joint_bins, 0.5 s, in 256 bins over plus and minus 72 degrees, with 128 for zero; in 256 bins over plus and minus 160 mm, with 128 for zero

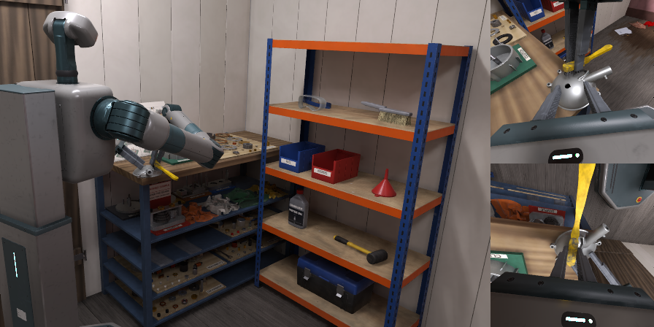R joints 64 6 -62 88 -110 92 -3, 589 128 923, -4 36 -93, -96 23 13, 21. L joints 88 64 -116 127 -139 23 39, 558 189 906, 48 -60 -64, -78 -63 0, 58. Torso joints 715. Base. Camera -822 -1152 1470, 84 47 -28, 50 -86 4

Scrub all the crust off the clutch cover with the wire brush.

129 128 128 124 129 127 125 1 128 128 128 128 128 128 128 115 128 128 128 128
